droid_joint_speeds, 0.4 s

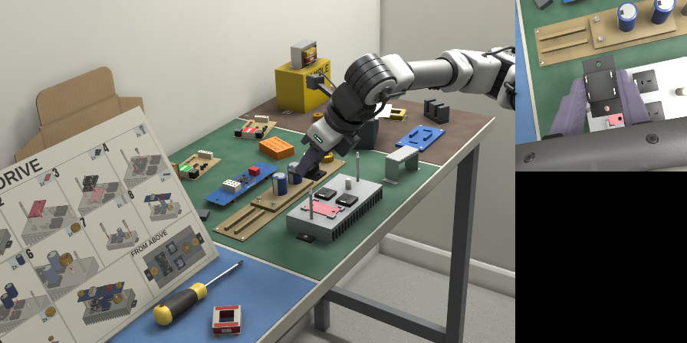R joints 32 90 -73 132 -112 94 73, 642 238 127, 52 22 -82, 40 -92 0, 31. Torso joints 615. Base. Camera -306 831 697, 79 -41 -46, -49 -87 -7

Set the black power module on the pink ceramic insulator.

[0.13, -0.12, -0.23, 0.21, -0.21, -0.06, 0.09, 0.76, 0.000, 0.000, 0.000, 0.000]
